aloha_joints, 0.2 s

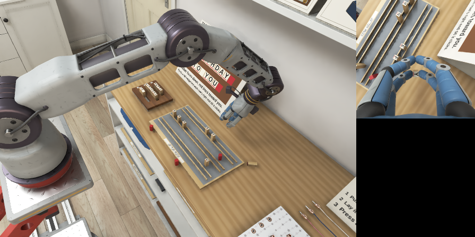R joints 11 70 60 19 70 -53, 854 -50 92, -24 37 -90, 85 52 -1, 0, tips 18 -6 147, 18 7 147, -18 13 147, -18 -13 147. Torso joints 540. Base. Camera 295 -554 834, 38 59 -72, 85 -53 1
[0.196, 1.220, 1.048, 0.339, 1.217, -0.918, 0.00, 0.018, -0.006, 0.147, 0.018, 0.007, 0.147, -0.018, 0.013, 0.147, -0.018, -0.013, 0.147, 0.540, 0.000, 0.000, 0.000]

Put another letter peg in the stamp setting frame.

[0.138, 1.113, 1.259, 0.404, 1.087, -0.864, 0.00, 0.018, 0.004, 0.141, 0.018, -0.009, 0.138, -0.018, -0.007, 0.139, -0.018, 0.006, 0.139, 0.540, 0.000, 0.000, 0.000]
